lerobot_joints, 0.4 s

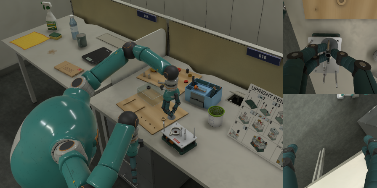R joints 134 100 -65 132 125 -103 -23, 343 -265 225, 0 0 -100, 0 100 0, 126, tips 0 -75 146, 12 74 147, -12 74 147. L joints 140 62 -96 92 -66 84 87, 548 130 151, -1 -3 -100, 86 51 -2, 4, tips 0 10 145, 12 -12 146, -12 -10 147. Torso joints 319. Base. Camera 389 -1113 1196, 1 81 -59, 100 -6 -7
{"right_j1.pos": 133.8, "right_j2.pos": 100.4, "right_j3.pos": -65.2, "right_j4.pos": 132.1, "right_j5.pos": 125.0, "right_j6.pos": -102.5, "right_j7.pos": -23.0, "right_grip.pos": 100, "right_thumb_x.pos": 0.0, "right_thumb_y.pos": -74.9, "right_thumb_z.pos": 145.6, "right_index_x.pos": 11.5, "right_index_y.pos": 73.6, "right_index_z.pos": 146.7, "right_middle_x.pos": -11.5, "right_middle_y.pos": 73.6, "right_middle_z.pos": 146.7, "left_j1.pos": 140.3, "left_j2.pos": 61.7, "left_j3.pos": -95.8, "left_j4.pos": 92.0, "left_j5.pos": -66.2, "left_j6.pos": 84.0, "left_j7.pos": 87.3, "left_grip.pos": 3, "left_thumb_x.pos": 0.0, "left_thumb_y.pos": 9.6, "left_thumb_z.pos": 145.2, "left_index_x.pos": 11.5, "left_index_y.pos": -12.1, "left_index_z.pos": 145.9, "left_middle_x.pos": -11.5, "left_middle_y.pos": -10.2, "left_middle_z.pos": 146.7, "t1.pos": 319.1, "forward.pos": 0.0, "left.pos": 0.0, "turn_left.pos": 0.0}

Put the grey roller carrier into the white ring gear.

{"right_j1.pos": 133.9, "right_j2.pos": 100.4, "right_j3.pos": -65.2, "right_j4.pos": 132.2, "right_j5.pos": 125.1, "right_j6.pos": -102.5, "right_j7.pos": -22.9, "right_grip.pos": 100, "right_thumb_x.pos": 0.0, "right_thumb_y.pos": -74.9, "right_thumb_z.pos": 145.6, "right_index_x.pos": 11.5, "right_index_y.pos": 73.6, "right_index_z.pos": 146.8, "right_middle_x.pos": -11.5, "right_middle_y.pos": 73.6, "right_middle_z.pos": 146.8, "left_j1.pos": 137.1, "left_j2.pos": 53.0, "left_j3.pos": -95.2, "left_j4.pos": 85.8, "left_j5.pos": -67.2, "left_j6.pos": 81.3, "left_j7.pos": 88.0, "left_grip.pos": 0, "left_thumb_x.pos": 0.0, "left_thumb_y.pos": 3.8, "left_thumb_z.pos": 142.4, "left_index_x.pos": 11.5, "left_index_y.pos": -8.0, "left_index_z.pos": 144.3, "left_middle_x.pos": -11.5, "left_middle_y.pos": -5.4, "left_middle_z.pos": 144.4, "t1.pos": 319.1, "forward.pos": 0.1, "left.pos": -0.1, "turn_left.pos": 0.0}
